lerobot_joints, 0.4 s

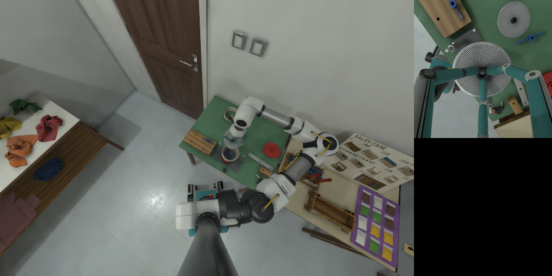R joints 104 61 -88 120 -81 97 -24, 402 -205 265, 2 0 -100, -10 -99 0, 15, tips 0 -15 198, 12 7 198, -12 7 198. Torso joints 318. Base. Camera 87 -14 1080, 39 -3 -92, -9 -100 0
{"j1.pos": 104.3, "j2.pos": 60.8, "j3.pos": -87.8, "j4.pos": 120.4, "j5.pos": -80.7, "j6.pos": 97.0, "j7.pos": -23.9, "grip.pos": 9, "thumb_x.pos": 0.0, "thumb_y.pos": -14.6, "thumb_z.pos": 198.2, "index_x.pos": 11.5, "index_y.pos": 6.9, "index_z.pos": 198.2, "middle_x.pos": -11.8, "middle_y.pos": 6.8, "middle_z.pos": 198.1, "t1.pos": 318.2, "forward.pos": 0.0, "left.pos": 0.0, "turn_left.pos": 0.0}

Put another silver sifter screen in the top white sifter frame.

{"j1.pos": 98.4, "j2.pos": 63.6, "j3.pos": -90.6, "j4.pos": 129.2, "j5.pos": -86.4, "j6.pos": 91.7, "j7.pos": -18.5, "grip.pos": 0, "thumb_x.pos": 0.0, "thumb_y.pos": 1.8, "thumb_z.pos": 192.2, "index_x.pos": -7.6, "index_y.pos": -7.0, "index_z.pos": 189.2, "middle_x.pos": 7.4, "middle_y.pos": -7.0, "middle_z.pos": 189.1, "t1.pos": 316.8, "forward.pos": -0.1, "left.pos": -0.2, "turn_left.pos": 0.0}
